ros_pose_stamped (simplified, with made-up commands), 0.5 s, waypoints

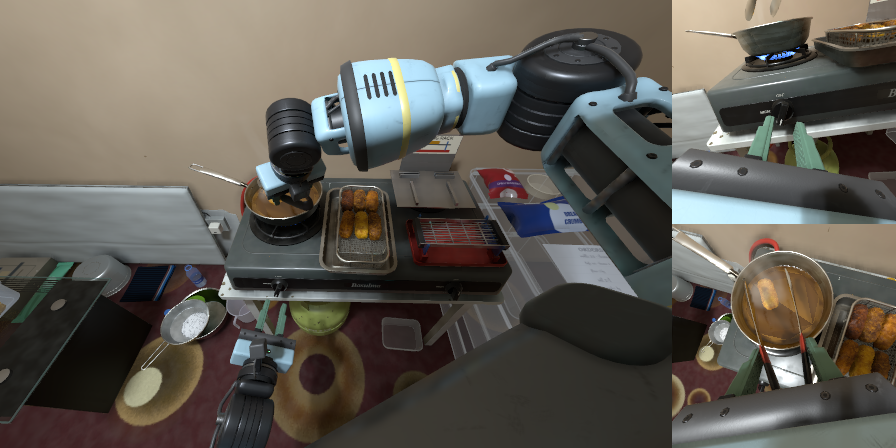R 633 -104 793, 48 0 -88, 8 -100 5, 58. L 491 6 601, 89 -41 -21, -46 -81 -38, 28. Base. Head -24 49. Camera 233 -32 1144, 60 -27 -75, -41 -91 0
right_pose: {position: {x: 0.6333, y: -0.1039, z: 0.7930}, orientation: {x: 0.968, y: 0.043, z: 0.246, w: 0.012}}
right_gripper: {position: 0.0581}
left_pose: {position: {x: 0.4912, y: 0.0062, z: 0.6012}, orientation: {x: 0.714, y: -0.312, z: 0.627, w: 0.010}}
left_gripper: {position: 0.0278}
base: {forward: 0.0000, left: 0.0000, turn_left: 0.000}
head: {pan: -0.419, tilt: 0.851}

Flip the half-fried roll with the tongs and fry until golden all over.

right_pose: {position: {x: 0.6546, y: -0.0980, z: 0.7662}, orientation: {x: 0.984, y: 0.070, z: 0.164, w: 0.014}}
right_gripper: {position: 0.0551}
left_pose: {position: {x: 0.4912, y: 0.0063, z: 0.6012}, orientation: {x: 0.714, y: -0.313, z: 0.626, w: 0.010}}
